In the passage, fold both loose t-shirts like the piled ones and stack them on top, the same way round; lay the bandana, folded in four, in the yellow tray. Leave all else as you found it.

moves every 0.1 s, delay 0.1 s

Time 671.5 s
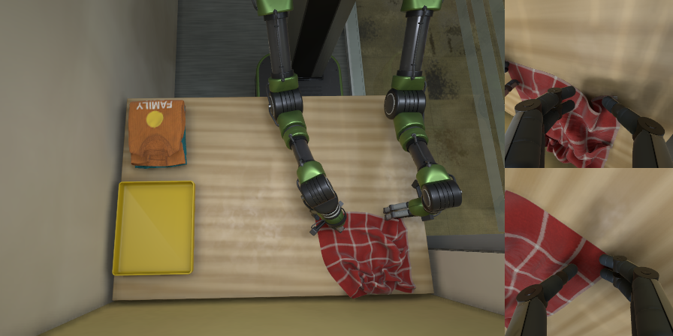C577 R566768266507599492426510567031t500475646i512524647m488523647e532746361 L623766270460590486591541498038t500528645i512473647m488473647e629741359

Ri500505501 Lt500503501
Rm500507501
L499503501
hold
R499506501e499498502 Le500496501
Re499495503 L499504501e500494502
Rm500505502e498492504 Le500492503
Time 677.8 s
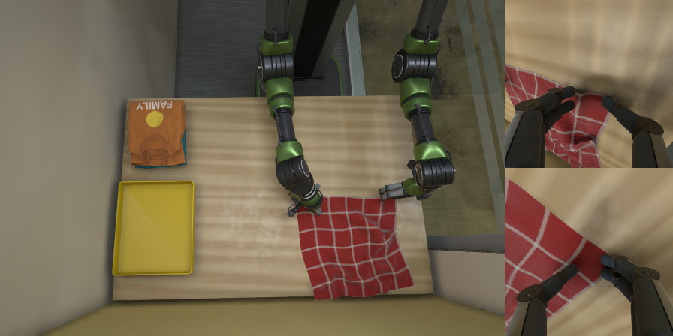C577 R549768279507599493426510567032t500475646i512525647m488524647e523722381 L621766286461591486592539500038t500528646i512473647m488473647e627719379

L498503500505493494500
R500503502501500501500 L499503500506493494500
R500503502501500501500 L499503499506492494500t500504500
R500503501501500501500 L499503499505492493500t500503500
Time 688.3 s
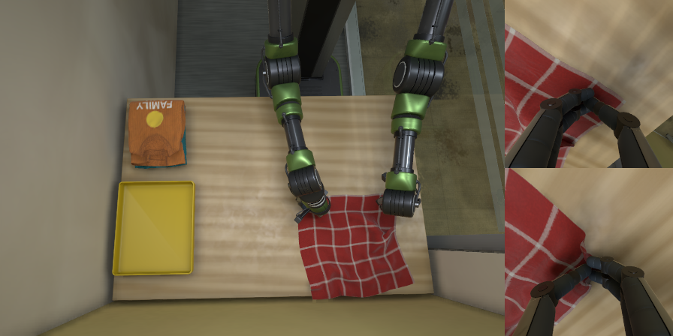C577 R552769278498600502426497567000t500495642i512505644m488506644e527717374 L618769282499600498588502548000t500500644i512499646m488499646e616696358

R500497501m500487494 L501497502t500483490i500515493m500515492
R500495501500500499500i500488495 L501496502499500501500
R500494501 L501496502i500516492m500516492
R501495501499500499500t500514492 L501498502499500502500t500489493i500510494m500510494
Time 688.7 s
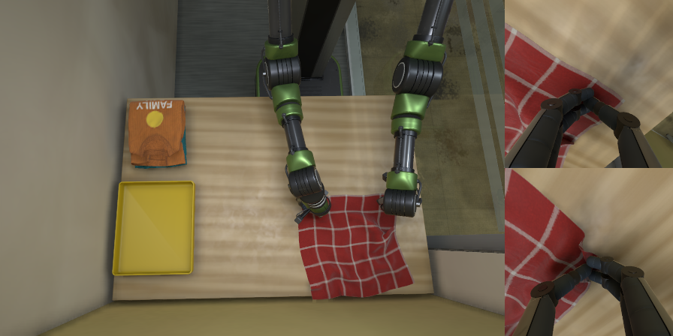C577 R552768278498600502426497567000t500495642i512505644m488505644e527717374 L618768282498600498587503548000t500501644i512499646m488499646e616698359

R502496501499500499500 L502499502t500499499i500502498m500502498
R503497501499500499500i500488494 L503500502t500514501i500488500m500488500
R503497501499500499500 L503499502500500501500t500507502i500494501m500494501
R503497501 L503500502t500514501i500487501m500487501
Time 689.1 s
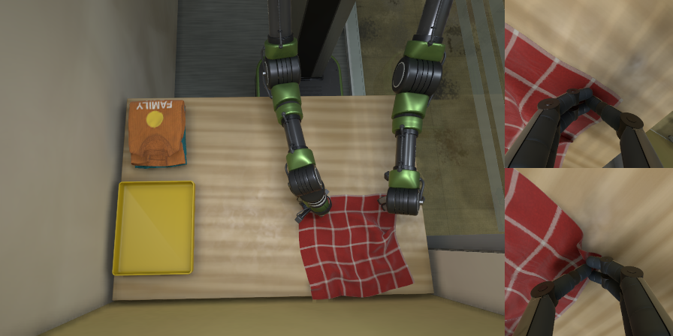C577 R553767278499600501426499567000t500495642i512505644m488505644e527717374 L619767282497600498588504548000t500507644i512494646m488494646e617699360

R503498501 L503500502500500501500t500506501i500494501m500494501
R503498501 L503500502t500510500i500489500m500490500
R503498501 Lt500503500i500496500m500496500
R503497501 L502501502t500508500i500492500m500492500
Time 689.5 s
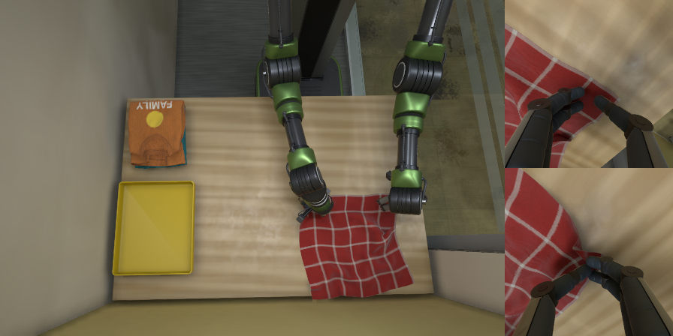C577 R554765278500600501426499567000t500495642i512505644m488505644e527718374 L619767283496600498587505548017t500518645i512484647m488484647e618700360

R504497502 L502501502t500504500i500496500m500496500
R505497502 L502501502t500507500i500493500m500493500
R505498502 L501501502t500503500i500496500m500496500
R505498501 L501501502t500505500i500495500m500494500
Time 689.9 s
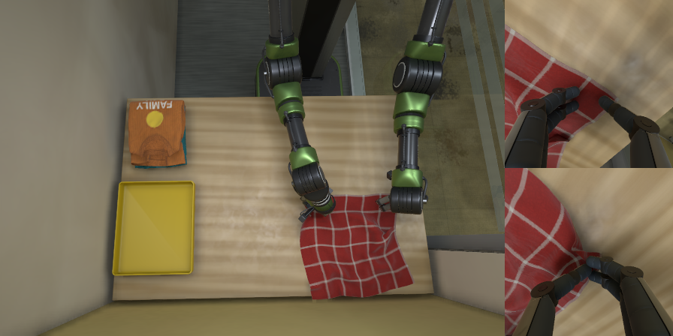C577 R555764278500600501426499567000t500495642i512505644m488505644e528717374 L620767283496600498587505548031t500525645i512476647m488477647e618701361

R504498501 L501501502
R504499501 L501501501t500504500i500496500
Lt500502500i500498500m500498500
R502500501
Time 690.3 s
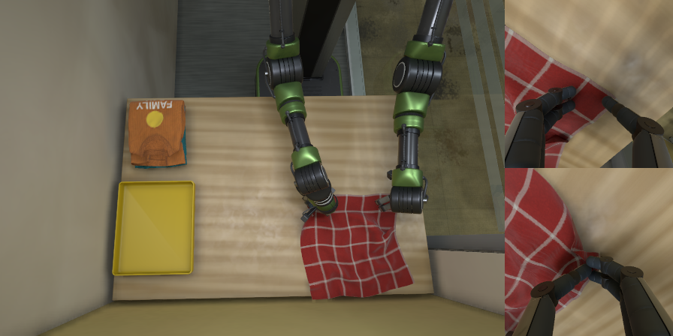C577 R557764278500600501426499567000t500495642i512505644m488505644e528717374 L620768283496600498587505548038t500528645i512473647m488473647e618701361

hold
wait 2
L500501501
L500502501
hold
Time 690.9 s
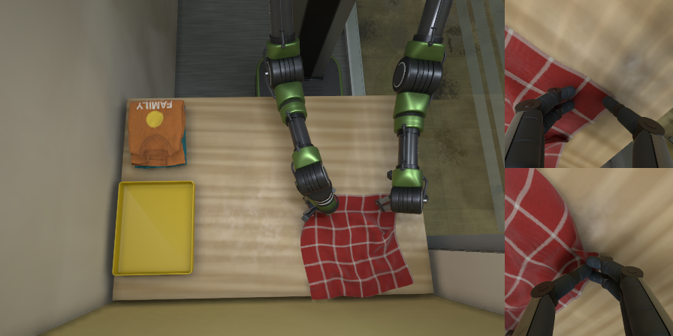C577 R557764278500600501426499567000t500495642i512505644m488505644e528717374 L620768283496600498587505548039t500529645i512472647m488472647e618701361

L500502501
hold
hold
L500501501
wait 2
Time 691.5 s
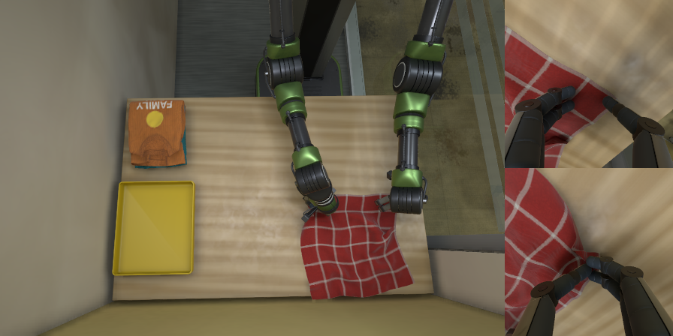C577 R557764278500600501426499567000t500495642i512505644m488505644e528717374 L620768283496600498587505548039t500529645i512472647m488472647e618701361

L500502501
hold
L500503501
L500504501
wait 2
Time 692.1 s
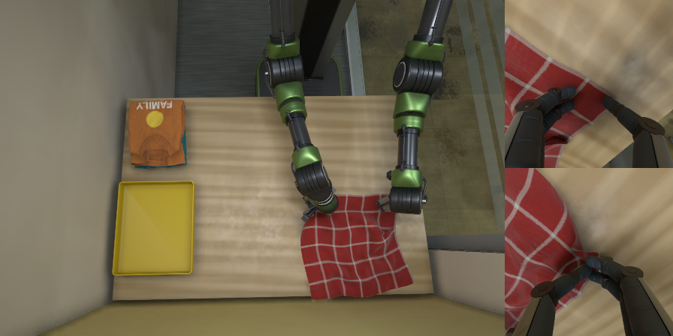C577 R557764278500600501426499567000t500495642i512505644m488505644e528717374 L620768283496600498587505548039t500529645i512472647m488472647e618701361

hold
Lt500501501
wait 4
L500504501500500500500
L500504501500500499500
hold
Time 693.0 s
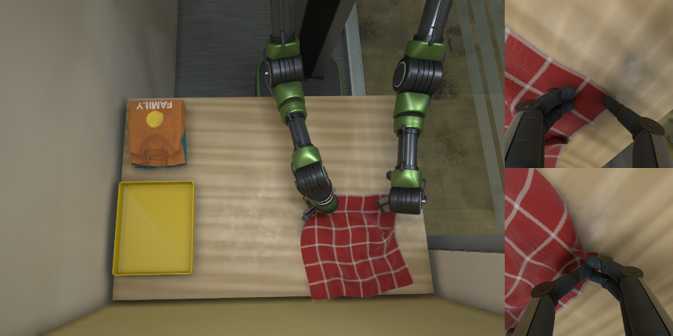C577 R557764278500600501426499567000t500495642i512505644m488505644e528717374 L620768283497600498587504548039t500529646i512472647m488472647e618700360

L500504501500501499500
Lt500501500
L500504501500500500500t500502500
hold
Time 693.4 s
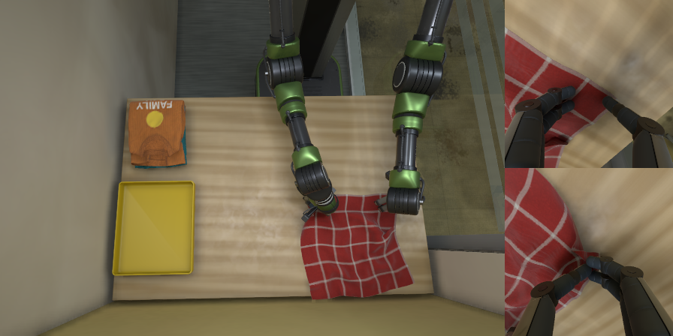C577 R557764278500600501426499567000t500495642i512505644m488505644e528717374 L620769283499600499588502548039t500529645i512472647m488472647e617700360

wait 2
Lt500499500i500502499m500502499
Lt500494499i500506499m500506499
Lt500487496i500511497m500511497
L500504501t500479493i500516495m500516495
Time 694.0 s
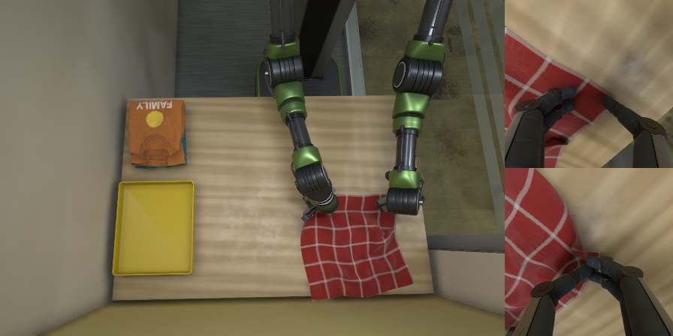C577 R557764278500600501426499567000t500495642i512505644m488505644e528717374 L620769283499600499588502548036t500528645i512474646m488474646e617699360

Lt500480493i500516495m500516495
L500502502t500488496i500511497m500511497
L500502502499500501500t500496500i500506500m500506500
L500503501t500502503i500500502m500500502
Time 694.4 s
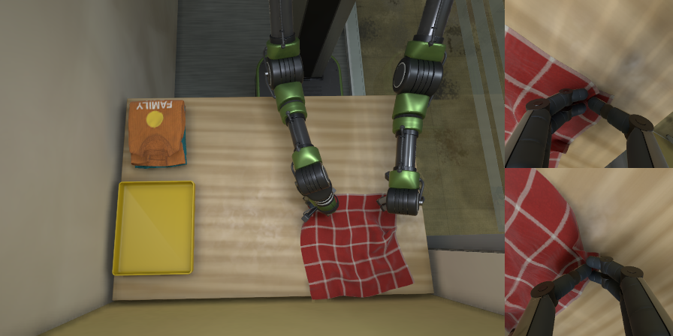C577 R557764278500600501426499567000t500495642i512505644m488505644e528717374 L620770283498600498588502548000t500506638i512491641m488491641e618700360

Lt500505505i500498503m500497503
Lt500506504i500497503m500496503
Lt500505503i500496503m500496503
Lt500505503
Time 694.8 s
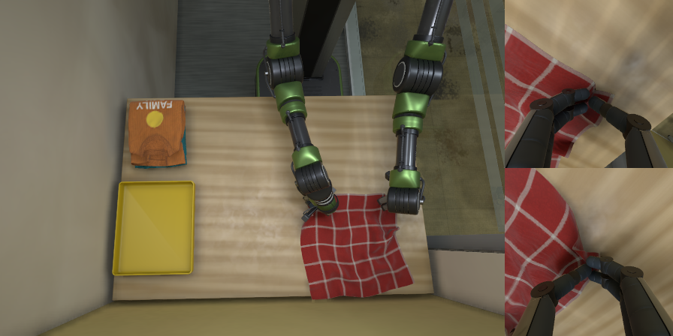C577 R557763278500600501426499567000t500495642i512505644m488505644e528717374 L620770283497600498588503548000t500509641i512492643m488491644e618700360

Lt500505503i500496502m500497502
Li500496502m500497502
hold
Lt500502501i500499501m500500501
L502504503t500500501i500501500m500501500
Lt500496499i500504499m500504499
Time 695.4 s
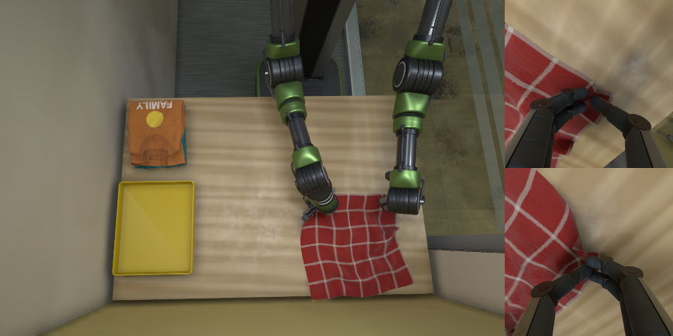C577 R557764278500600501426499567000t500495642i512505644m488505644e528717374 L620769283497600497588504548003t500510643i512490645m488490645e618700360

L503504503t500493497i500506498m500506498
L502504503t500489495i500510496m500510496
L503503503t500491496i500508497
L503503503t500489494i500511496m500508496
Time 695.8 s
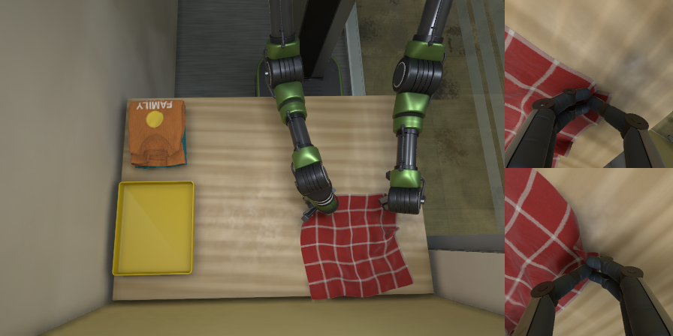C577 R557764278500600501426499567000t500495642i512505644m488505644e528717374 L621770283497600498588504548000t500505641i512494643m488496643e618701361

L503503503t500489495m500507497
L502504503t500488494i500512496m500508497
L502504503
L502504503t500488494i500513495m500509496
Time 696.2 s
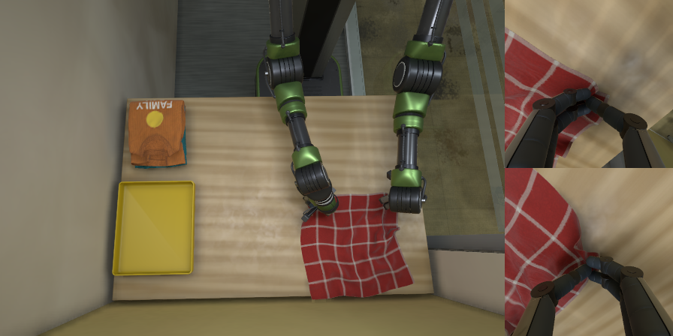C577 R557764278500600501426499567000t500495642i512505644m488505644e528717374 L621770284497600497588504548000t500504641i512494644m488497643e619701361

hold
hold
L501504502
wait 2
L500499501
L500498502
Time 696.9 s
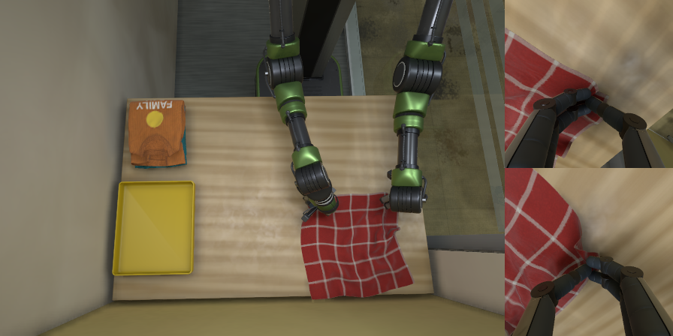C577 R557764278500600501426499567000t500495642i512505644m488505644e528717374 L622770284497600498587504548000t500504641i512494644m488498643e619702362

L500496502t500487493
L500494502i500513494m500509496
L499492501
L499492501
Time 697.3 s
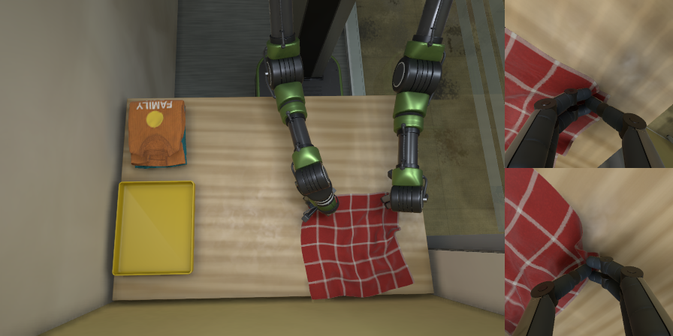C577 R557764278500600501426499567000t500495642i512505644m488505644e528717374 L622768284497600498588503548000t500503641i512495644m488498643e619703362

L499492501
L500493501
hold
L500498501
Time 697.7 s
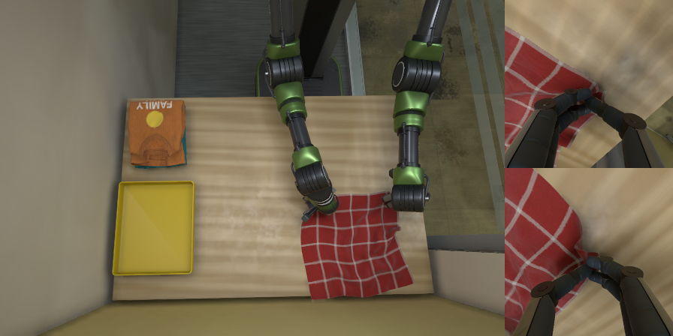C577 R557764278500600501426499567000t500495642i512505644m488505644e528717374 L622765284497600498588503548000t500503641i512495644m488498643e619703362

hold
hold
R500499501 L500499501
R500495501e500495500 L500495501e500493498
R500489501e500488500 L500489501e500487498
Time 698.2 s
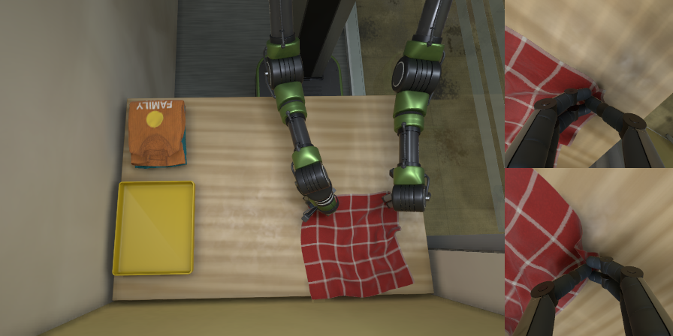C577 R557763278500600501426499567000t500495642i512505644m488505644e528717374 L622765284497600498588503548000t500503641i512495644m488498643e619703362

R500483501e500481500 L500483501e500479498
R500478501e500476499 L500477501e500475499
R500472501e500474499 L500472501e500473499
R500470501e500474499 L500470501e500473499
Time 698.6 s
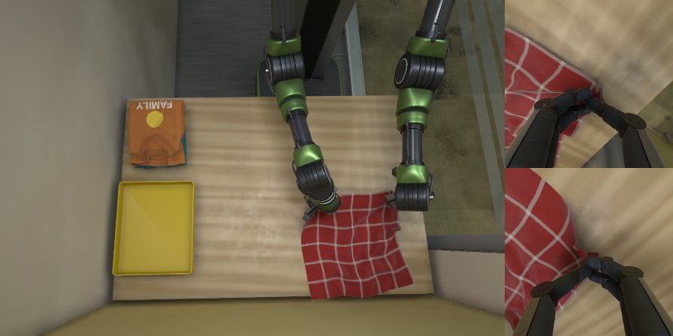C577 R557758278500600501426499567000t500495642i512505644m488505644e528712374 L622759284497600498588503548000t500503641i512495644m488498643e619697362

R500470501e500474499 L500471501e500474499
R500475501e500475499 L500475502e500474499
R500476501e500474499 L500476502e500474499
R500476501e500474499 L500476501e500473499
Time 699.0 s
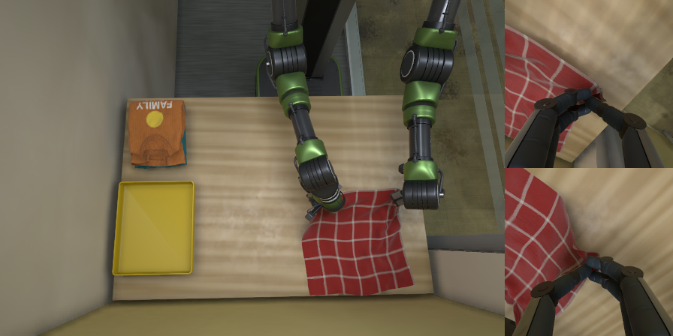C577 R557746278500600501426499567000t500495642i512505644m488505644e528700374 L622747284497600498588503548000t500503641i512495644m488498643e619686363

R500475501e500474499 L500474501e500473498
R500474501e500474499 L500474501e500473498
R500476501e500474499 L500475501e500473498
R500476501e500474499 L500476501e500473498
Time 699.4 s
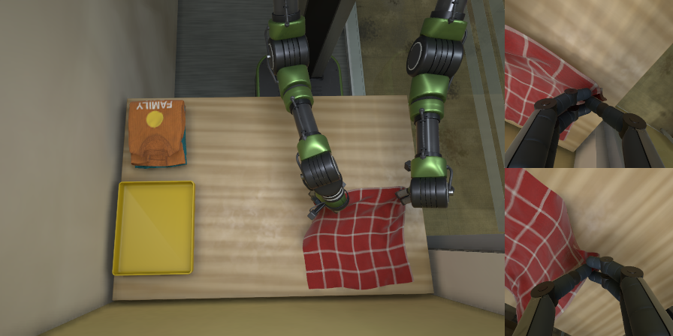C577 R557738278500600501426499567000t500495642i512505644m488505644e528693374 L622739284497600498588503548000t500503641i512495644m488498643e619679363

R500476501e500474499 L500476501e500473498
R500476501e500474499 L500476501e500473498
R499475501e500474499 L500475501e500473499
R499475501e500474499 L500475501e500473499
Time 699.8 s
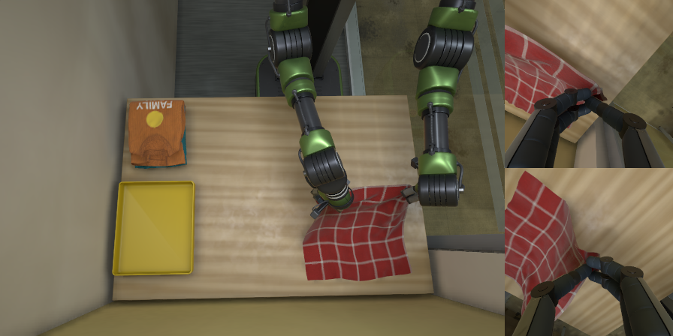C577 R557728278500600501426499567000t500495642i512505644m488505644e528682374 L622729284497600498588503548000t500503641i512495644m488498643e619668362

R500475501e500474499 L500475502e500473499
R500476501e500474499 L500475502e500473499
R500476501e500474499 L500476502e500473498
R500479501e500475500 L500479501e500472498
